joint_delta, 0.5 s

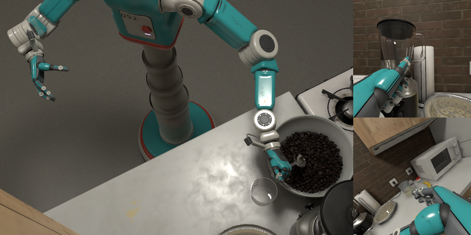R joints 26 41 0 127 -104 59 -99, 343 -91 1226, 8 99 -14, 99 -10 -11, 63, tips 10 -8 81, 14 69 82, 3 70 83, -8 70 80, -19 69 68. L joints 4 57 2 75 -37 -17 149, 401 465 1082, 91 -2 -41, -22 -87 -44, 0, tips 41 -64 52, 15 -29 38, 4 -30 37, -8 -28 32, -19 -30 36. Torso joints 490. Camera 714 423 2162, -36 -20 -91, -32 94 -9

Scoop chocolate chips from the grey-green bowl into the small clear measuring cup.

L493501501508503494499500t501501501i500499498m500499498r500499499l500500498
